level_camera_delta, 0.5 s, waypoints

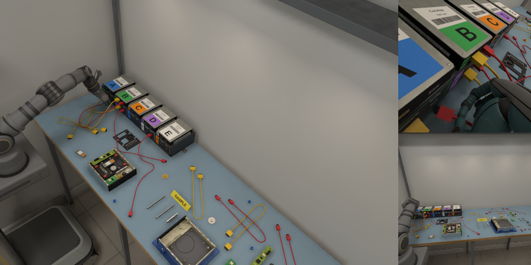R -394 1169 1310, -2 94 35, 76 25 -60, 0, tips 15 29 91, 17 40 91, 6 37 55. Base. Camera 1203, 7 72 70, 99 -10 0

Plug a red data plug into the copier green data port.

R500496500483501476500t500505498i500495497m500500499 B500500500
